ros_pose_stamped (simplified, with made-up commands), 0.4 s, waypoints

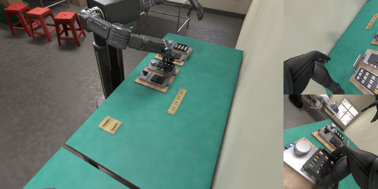R 403 111 74, 0 0 -100, -31 95 0, 71, tips 13 -2 105, 18 82 105, 3 82 105, -10 82 102, -24 79 90. L 328 466 264, 0 0 -100, -100 0 0, 81, tips 13 10 103, 18 -89 104, 3 -90 105, -11 -90 102, -24 -88 86. Base. Camera 985 -664 763, -51 48 -72, 69 73 0
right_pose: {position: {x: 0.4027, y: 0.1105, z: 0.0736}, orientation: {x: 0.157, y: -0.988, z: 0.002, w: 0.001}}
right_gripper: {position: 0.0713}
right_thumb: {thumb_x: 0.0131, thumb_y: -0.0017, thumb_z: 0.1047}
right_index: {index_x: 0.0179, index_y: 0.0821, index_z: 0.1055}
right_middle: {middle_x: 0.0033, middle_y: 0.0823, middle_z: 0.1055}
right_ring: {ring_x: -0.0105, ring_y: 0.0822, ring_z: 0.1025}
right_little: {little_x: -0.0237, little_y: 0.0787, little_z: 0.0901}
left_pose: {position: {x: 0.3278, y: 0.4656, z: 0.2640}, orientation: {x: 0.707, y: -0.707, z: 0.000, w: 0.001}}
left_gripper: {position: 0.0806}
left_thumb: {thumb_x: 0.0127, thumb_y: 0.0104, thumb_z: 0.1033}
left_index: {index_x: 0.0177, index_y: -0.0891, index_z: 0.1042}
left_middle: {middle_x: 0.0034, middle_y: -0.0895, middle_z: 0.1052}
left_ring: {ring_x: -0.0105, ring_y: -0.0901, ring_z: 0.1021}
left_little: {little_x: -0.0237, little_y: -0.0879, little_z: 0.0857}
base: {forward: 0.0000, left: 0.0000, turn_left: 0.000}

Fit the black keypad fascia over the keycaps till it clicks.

right_pose: {position: {x: 0.4022, y: 0.1122, z: 0.0651}, orientation: {x: 0.158, y: -0.987, z: 0.001, w: -0.001}}
right_gripper: {position: 0.0568}
right_thumb: {thumb_x: 0.0133, thumb_y: 0.0209, thumb_z: 0.1048}
right_index: {index_x: 0.0172, index_y: 0.0709, index_z: 0.1069}
right_middle: {middle_x: 0.0034, middle_y: 0.0771, middle_z: 0.1060}
right_ring: {ring_x: -0.0097, ring_y: 0.0787, ring_z: 0.1023}
left_pose: {position: {x: 0.3278, y: 0.4651, z: 0.2641}, orientation: {x: 0.707, y: -0.707, z: 0.000, w: 0.001}}
base: {forward: 0.0002, left: -0.0001, turn_left: 0.000}
